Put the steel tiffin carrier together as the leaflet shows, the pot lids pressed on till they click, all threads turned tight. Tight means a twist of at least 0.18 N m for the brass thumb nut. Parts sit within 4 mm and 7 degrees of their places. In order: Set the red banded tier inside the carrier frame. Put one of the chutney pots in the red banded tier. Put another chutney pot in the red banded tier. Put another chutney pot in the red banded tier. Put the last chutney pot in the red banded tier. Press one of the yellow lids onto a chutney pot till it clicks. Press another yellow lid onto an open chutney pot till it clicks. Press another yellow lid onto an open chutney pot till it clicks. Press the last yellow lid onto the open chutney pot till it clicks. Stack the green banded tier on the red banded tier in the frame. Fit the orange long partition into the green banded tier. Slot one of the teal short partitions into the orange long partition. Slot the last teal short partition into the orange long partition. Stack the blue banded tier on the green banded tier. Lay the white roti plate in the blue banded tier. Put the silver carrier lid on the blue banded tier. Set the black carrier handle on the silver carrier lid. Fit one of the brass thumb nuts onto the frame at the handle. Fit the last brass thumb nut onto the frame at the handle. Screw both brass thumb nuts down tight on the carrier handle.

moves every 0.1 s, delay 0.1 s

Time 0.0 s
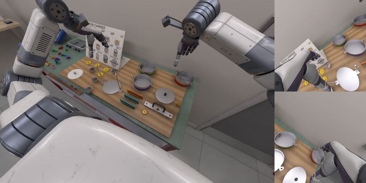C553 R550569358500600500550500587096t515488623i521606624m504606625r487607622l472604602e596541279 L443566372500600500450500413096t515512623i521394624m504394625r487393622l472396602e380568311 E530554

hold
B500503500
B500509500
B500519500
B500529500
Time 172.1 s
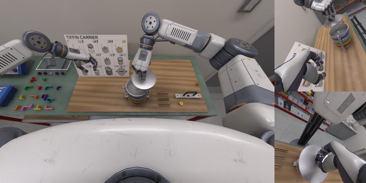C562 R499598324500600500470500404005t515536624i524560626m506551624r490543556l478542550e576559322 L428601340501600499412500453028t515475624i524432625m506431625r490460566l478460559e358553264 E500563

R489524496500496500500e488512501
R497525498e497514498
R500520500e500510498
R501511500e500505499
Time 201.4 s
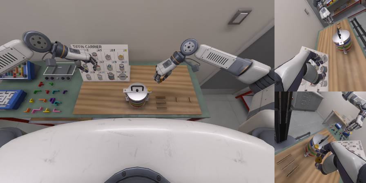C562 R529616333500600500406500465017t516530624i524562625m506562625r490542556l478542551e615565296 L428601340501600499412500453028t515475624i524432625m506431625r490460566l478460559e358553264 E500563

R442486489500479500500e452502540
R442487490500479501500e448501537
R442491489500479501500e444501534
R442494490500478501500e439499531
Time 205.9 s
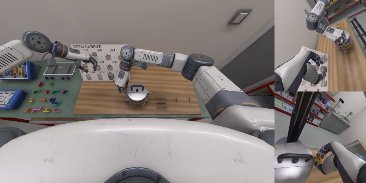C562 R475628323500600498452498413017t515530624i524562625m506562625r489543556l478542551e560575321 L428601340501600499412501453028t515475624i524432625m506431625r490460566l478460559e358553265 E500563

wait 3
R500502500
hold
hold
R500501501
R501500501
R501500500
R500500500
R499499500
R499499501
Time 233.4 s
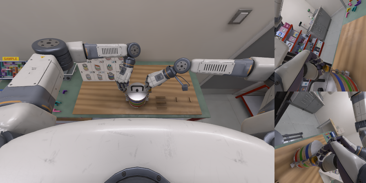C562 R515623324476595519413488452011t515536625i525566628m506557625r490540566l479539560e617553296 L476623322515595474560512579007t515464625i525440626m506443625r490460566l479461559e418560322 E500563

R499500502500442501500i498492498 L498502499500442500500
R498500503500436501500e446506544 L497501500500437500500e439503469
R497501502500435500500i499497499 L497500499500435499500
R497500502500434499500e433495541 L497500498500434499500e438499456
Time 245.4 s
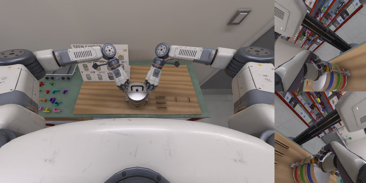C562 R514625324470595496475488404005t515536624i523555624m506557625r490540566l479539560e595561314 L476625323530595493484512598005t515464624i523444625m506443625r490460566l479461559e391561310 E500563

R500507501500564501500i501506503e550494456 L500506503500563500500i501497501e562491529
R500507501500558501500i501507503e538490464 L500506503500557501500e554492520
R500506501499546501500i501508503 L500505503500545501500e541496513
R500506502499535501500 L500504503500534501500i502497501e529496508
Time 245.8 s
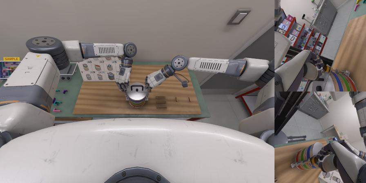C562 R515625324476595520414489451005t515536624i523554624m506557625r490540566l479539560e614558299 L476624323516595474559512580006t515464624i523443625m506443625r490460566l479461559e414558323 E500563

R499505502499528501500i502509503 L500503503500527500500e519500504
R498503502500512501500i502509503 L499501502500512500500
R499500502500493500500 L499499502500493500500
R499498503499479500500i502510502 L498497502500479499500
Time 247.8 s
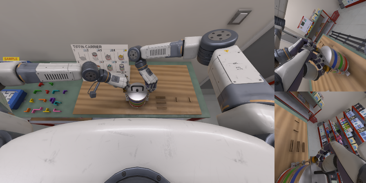C562 R514624323494595470582487444006t515536624i524558625m506557625r490540566l479539560e566554325 L475624324516595526402512517006t515464624i524443625m506443625r490460566l479461559e372554292 E500563

hold
R501503501500511500500 L500503501500511500500
R501505501500521500500 L500505501500521500500e505511505
R501507501500528501500e521507495 L500506502500528500500
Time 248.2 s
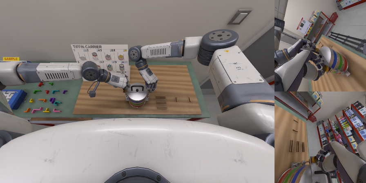C562 R515625323491595471574487434006t515536624i524557625m506557625r490540566l479539560e568555325 L475625324519595524405512529006t515464624i524442625m506443625r490460566l479461559e373555293 E500563

R501507500500537501500e530507492 L500505502499537501500i499501500
R500507499500548501500i500501501e544507486 L499504502500548501500
R501507499500557501500e554509480 L500504503499557500500
R500507500500563501500e562508472 L501504503499563500500
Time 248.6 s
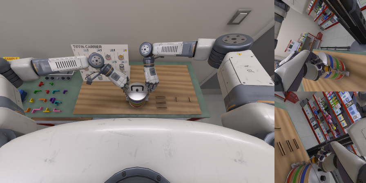C562 R515624323477595481526488404005t515536624i524556625m506557625r490540566l479539560e583556321 L476625324529595510437512577006t515464624i523443625m506443625r490460566l479461559e381560302 E500563

R500507500500566501500i500502501e566506464 L501504504499565500500
R500507500500567502500i500503501e566504457 L502504503500566501500
R501507500500566502500e559499456 L502504503500565501500i501501500e566495536
R501507500500563501500i501504502e548494459 L502504502500562501500t500500501e563493529
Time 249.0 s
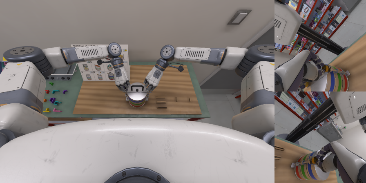C562 R515625324470595506444488418005t515536624i523555624m506557625r490540566l479539560e607556307 L476625323527595484517512598006t515464624i523443625m506443625r490460566l479461559e404561318 E500563

R501507501500556500500e535488468 L502503502500555501500e552492520
R500506501500543501500i501505502e521487479 L501503503501543501500
R500506501500530501500e510486490 L500502503501530501500
R500505502500524501500i501506502 L500502503501524501500
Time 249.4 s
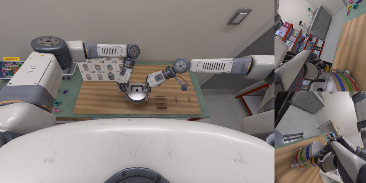C562 R515625324478595521409488460005t515536624i523555625m506557625r490540566l479539560e615552299 L476625323514595472566512574006t515463625i524442626m506443625r490460566l479461559e417558323 E500563

R499504502500520500500i502506502 L500501503501519501500t499501500e514502503
R500502502500506500500i502507502e501498499 L500499503501506501500
R500501501500490500500 L499497503500490501500
R500499501500481500500e501522497 L499496503500481500500i499503499
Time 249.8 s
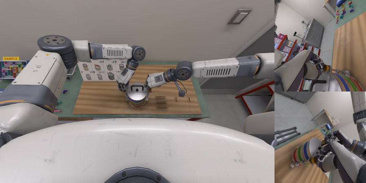C562 R515624324481595524405488473006t515536624i524557625m506557625r490540566l479539560e617548297 L476624322510595471576512564006t515464625i524442626m506443625r490460566l479461559e421558323 E500563

R499497501500477500500 L498496501500477500500
R500498501500466500500i500499499 L498498500501466500500i499500500
R500500501500454500500i499496498e475516524 L498500499500454500500i500499500e458506485
R498501501500443501500i499496499 L497501500500443500500
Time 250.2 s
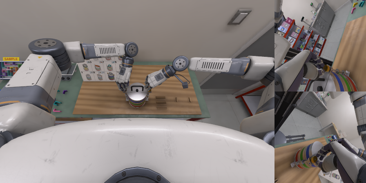C562 R515624324474595516419488442007t515536624i525560626m506557625r490540566l479539560e615554298 L476624323519595476549512586006t515464625i523444625m506443625r490460566l479461559e415559322 E500563

R497500503500437500500e448507543 L497501500500438500500e438504470
R497500502499434500500 L497501499500435499500
R497499502500434499500e433497542 L498500498500434499500e437499457
R498500500500435499500e432492536 L498500497500434499500
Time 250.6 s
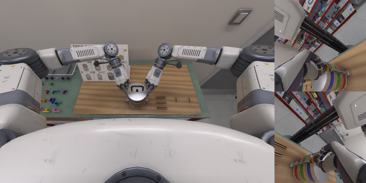C562 R514624323470595488499487401006t515536624i524557625m506557625r490540566l479539560e592558315 L476624323530595501460512591006t515464625i524443625m506443625r490460566l479461559e388561306 E500563

R498499501501437499500e435486529 L499499497500437500500
R499501500501443499500 L500500497501443499500
R500502501501454499500e458492513 L501500498501455499500
R501503501501465498500 L501501499501465499500
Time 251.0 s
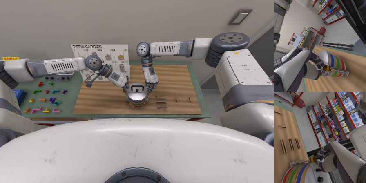C562 R514624323486595471567488426006t515536624i524557625m506557625r490540566l479539560e572555324 L475624324521595521409511539006t515464625i524443625m506443625r490460566l479461559e374557293 E500563

R501503502501479499500 L502503499500480499500e493490494
R501505501500501499500 L502504500500501499500e500502500
R501506501500519500500 L501506501500519500500e506513505
R501508501500532500500 L500506502500532500500
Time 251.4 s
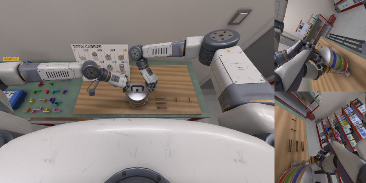C562 R515624323489595471572487431006t515536624i523556625m506557625r490540566l479539560e569554325 L476625324520595523406512533006t515464625i523443625m506443625r490460566l479461559e373557293 E500563

R501507500500544500500 L499506502500544500500
R501507500500556500500i500502500 L499506502500556500500i501499501
R501507500500563501500 L500505502499563500500e548511543
R501507500500567501500i501503501 L501505503499567501500e558505547
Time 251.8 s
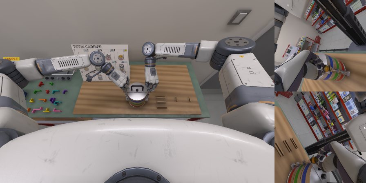C562 R515625324476595481525487404005t515536624i523556624m506557625r490540566l479539560e580557322 L476625324530595510438512577006t515464625i523444625m506443625r490460566l479461559e379562299 E500563

R501506500500567501500 L501505503500567501500i501498501e564500545
R500506500500567500500i501503502 L501506503500567501500e568493541
R500506500500565500500 L500506502500564501500i501498501e564490533
R500507501500561501500i501505502e542489462 L501505503500560500500i501497501e558492524
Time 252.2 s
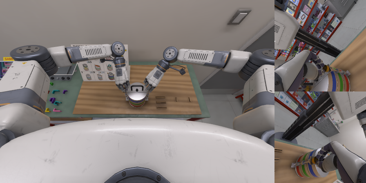C562 R514625324472595510435488425005t515536624i523555624m506557625r490540566l479539560e609557304 L476625323524595481528512595006t515464625i523444625m506443625r490460566l479461559e407560319 E500563

R500506501500549501500 L500505503500549500500e543494515
R499505502500536501500t500500501i501506503 L500504503500536500500
R499505502500528501500i501506503 L499503503500528501500
R499504502500522501500i501507503e505491495 L499502502500522500500e516505503
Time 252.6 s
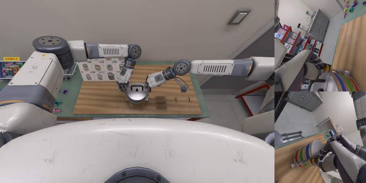C562 R515625324480595524406488469005t515536625i523555625m506557625r490540566l479539560e617551297 L476625323511595472573512568006t515464625i524443625m506443625r490460566l479461559e421558324 E500563

R499502502500507500500e502502497 L499500502500507500500
R500500502499490500500i502507502e500514498 L499498501499489500500
R499498502499479500500i502508501 L499495501499478500500i500501500
R499498501500470500500 L498495501500470500500
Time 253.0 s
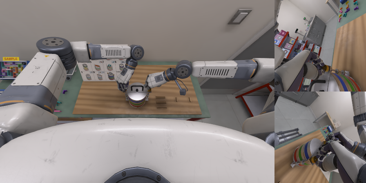C562 R515624324480595523406488468007t515536625i524559627m506557625r490540566l479539560e618552295 L476624322511595471572513568007t515464625i524441626m506443625r490460566l479461559e421559323 E500563

R498498501500458500500i500498499 L498498500500459499500i499501499e464505488
R499500501500447501500i499495499 L498501499500448499500
R498500502499440501500 L498502499500440499500e443506474
R498501502500435500500e444506544 L497501500500435500500
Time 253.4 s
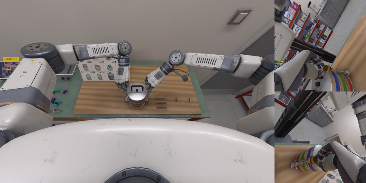C562 R515624324470595508439487422007t515536625i524559626m506557625r490540566l479539560e611558302 L476624323525595482523512596006t515464625i523443625m506443625r490460566l479461559e408561319 E500563

R497500502500434499500 L497500499500434499500
R497500501500434499500e432494540 L498500497500434499500e440498455
R498500501500436499500e434487533 L499499496500436499500
R499500501501439499500t500500499 L500499497500439499500
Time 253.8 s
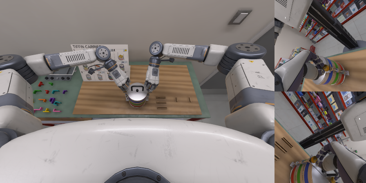C562 R514624323475595479530487406007t515536625i524558626m506557625r490540566l479539560e583558320 L476624323527596510433511573006t515464625i523442625m506443625r490460566l479461559e381561300 E500563

R500501501501449499500 L501500498501449499500
R500502501501460499500e465494510 L502501499501460499500e482487481
R501504501501471499500 L502502499501471499500
R501505501501491499500 L502504499500492499500
